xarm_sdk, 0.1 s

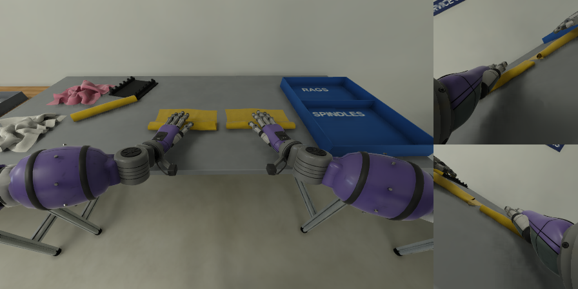R 585 -154 842, 51 18 -84, 84 14 53, 29, tips 54 105 74, 27 144 96, 4 154 102, -18 145 97. L 582 126 842, 50 -18 -85, -84 14 -53, 29, tips 56 -104 74, 27 -144 96, 4 -153 102, -18 -145 97. Base. Head 0 46. Camera 187 0 1239, 70 0 -72, 0 -100 0
right.set_servo_cartesian([584.8, -153.8, 842.4, 147.9, -4.4, 102.2])
right.set_gripper_position(257)
right.move_thumb(54.2, 104.6, 74.3)
right.move_index(26.8, 143.5, 96.4)
right.move_middle(4.2, 153.8, 101.7)
right.move_ring(-17.6, 145.1, 97.4)
left.set_servo_cartesian([582.4, 126.4, 842.1, -148.0, -4.7, -102.6])
left.set_gripper_position(261)
left.move_thumb(55.6, -104.1, 74.4)
left.move_index(26.8, -143.8, 96.4)
left.move_middle(4.2, -153.3, 102.1)
left.move_ring(-17.7, -144.6, 97.4)
base.move(0.0, 0.0, 0.0)
head.move(0.0, 45.9)

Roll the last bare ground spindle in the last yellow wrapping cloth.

right.set_servo_cartesian([571.8, -153.8, 839.4, 148.0, -4.5, 102.2])
right.set_gripper_position(256)
right.move_thumb(51.8, 105.2, 74.7)
right.move_middle(4.1, 153.7, 101.8)
right.move_ring(-17.7, 144.8, 98.1)
left.set_servo_cartesian([569.4, 127.4, 839.1, -148.1, -4.7, -102.6])
left.set_gripper_position(263)
left.move_thumb(56.3, -104.1, 74.5)
left.move_index(26.7, -143.7, 96.5)
left.move_middle(4.4, -153.7, 101.7)
left.move_ring(-17.7, -144.8, 96.9)
base.move(0.2, 0.2, 0.0)
head.move(0.0, 45.7)
